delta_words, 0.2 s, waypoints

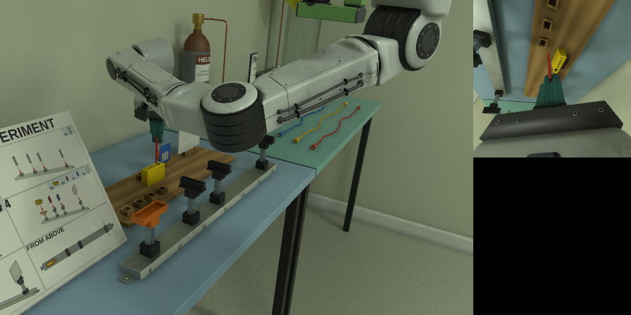R -169 377 1041, -1 94 35, -100 -1 -1, 3. Base. Camera 541, 3 37 93, 100 -8 0

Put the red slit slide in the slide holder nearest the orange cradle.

R right 45 up 25 near 70 ccw 26 close 3 B500500500
